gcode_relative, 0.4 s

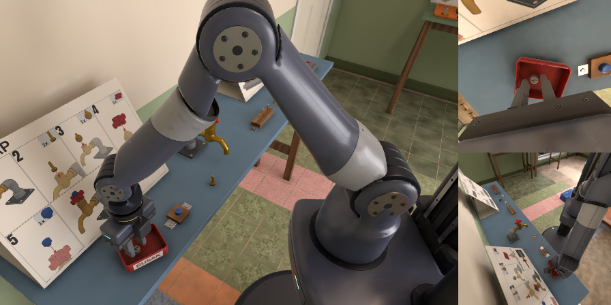R 524 -10 33, 0 0 -100, -51 -86 0, 26. Camera 352 394 686, -4 -75 -66, -100 1 6

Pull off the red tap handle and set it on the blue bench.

G91 G1 X-12.4 Y-27.8 Z67.0 A0.1 B-0.4 C0.0 S68.3
